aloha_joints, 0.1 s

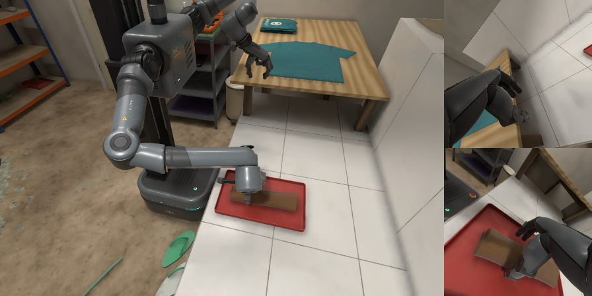R joints 14 70 -26 100 103 -65 -73, 487 -327 45, 5 0 -100, 10 100 0, 76, tips 17 0 123, 28 92 125, 6 93 124, -13 41 66. L joints 108 67 -84 129 -104 88 -85, 421 76 305, 0 10 -100, -98 -18 -2, 43, tips 17 -17 124, 26 -76 124, 6 -76 125, -13 -40 66. Torso joints 467. Base. Camera 539 -857 770, -21 69 -69, 96 27 -2
[1.892, 1.162, -1.474, 2.256, -1.809, 1.537, -1.490, 0.44, 0.017, -0.017, 0.124, 0.026, -0.076, 0.124, 0.006, -0.076, 0.125, -0.013, -0.040, 0.066, 0.250, 1.213, -0.455, 1.741, 1.805, -1.141, -1.272, 0.79, 0.017, 0.000, 0.123, 0.028, 0.092, 0.125, 0.006, 0.093, 0.124, -0.013, 0.041, 0.066, 0.467, 0.000, 0.000, 0.000]

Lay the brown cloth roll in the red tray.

[1.892, 1.161, -1.474, 2.255, -1.809, 1.537, -1.490, 0.45, 0.017, -0.017, 0.123, 0.026, -0.076, 0.124, 0.006, -0.077, 0.124, -0.013, -0.040, 0.066, 0.250, 1.238, -0.431, 1.767, 1.823, -1.156, -1.251, 0.79, 0.017, 0.001, 0.123, 0.028, 0.092, 0.124, 0.006, 0.093, 0.124, -0.014, 0.040, 0.066, 0.467, 0.000, 0.000, 0.000]
